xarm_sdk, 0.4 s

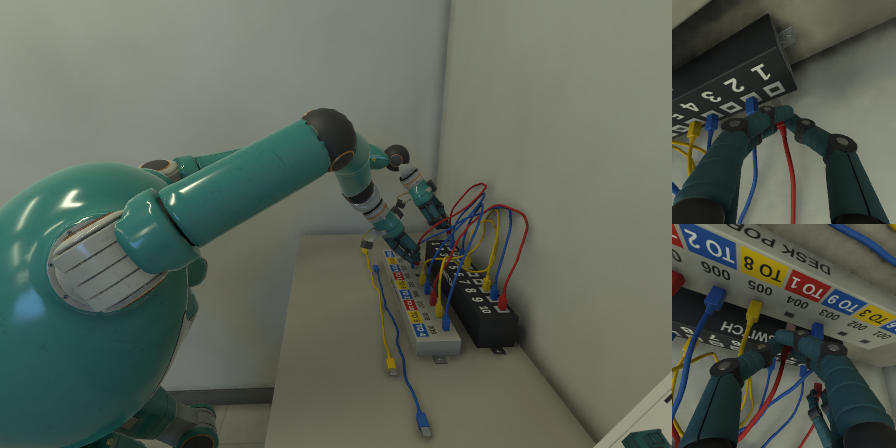R 667 24 92, 61 -9 -79, -9 98 -19, 0, tips 0 -9 144, 12 -2 143, -12 14 147. L 819 121 127, 56 -25 -79, 63 74 21, 0, tips 0 9 144, 12 2 143, -12 -14 147. Base. Camera 226 -723 479, 29 90 -33, 95 -31 -1
right.set_servo_cartesian([667.1, 24.1, 92.0, -166.5, 36.2, -166.5])
right.set_gripper_position(0)
right.move_thumb(0.0, -9.3, 144.3)
right.move_index(11.5, -1.5, 142.8)
right.move_middle(-11.5, 14.1, 146.6)
left.set_servo_cartesian([818.9, 121.5, 127.5, 164.9, 35.1, 130.8])
left.set_gripper_position(0)
left.move_thumb(0.0, 8.7, 144.4)
left.move_index(11.5, 1.8, 142.7)
left.move_middle(-11.5, -14.3, 147.3)
base.move(0.0, 0.0, 0.0)

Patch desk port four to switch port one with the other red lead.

right.set_servo_cartesian([668.4, 21.8, 79.1, -165.1, 36.9, -164.4])
right.move_thumb(0.0, 1.7, 139.3)
right.move_index(11.5, -5.5, 140.8)
right.move_middle(-11.5, -2.9, 138.6)
left.set_servo_cartesian([819.3, 120.3, 113.8, 165.0, 35.6, 129.9])
left.move_thumb(0.0, -2.4, 139.3)
left.move_index(11.5, 4.3, 141.4)
left.move_middle(-11.5, 4.7, 139.2)
